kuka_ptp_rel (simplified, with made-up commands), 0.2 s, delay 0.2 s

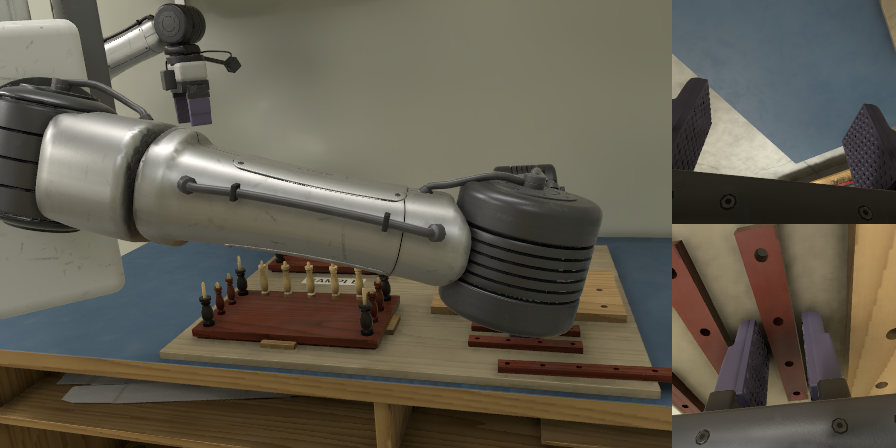R joints 72 42 -83 92 76 -86 -85, 558 -233 25, 0 -1 -100, 71 71 0, 27. L joints 153 85 -127 129 110 -106 46, 321 404 293, 0 0 -100, 0 -100 0, 94. Torso joints 262. Base. Camera 24 -777 379, 43 86 -26, 88 -46 -8

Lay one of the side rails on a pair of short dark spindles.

R: GRIP(0.0)
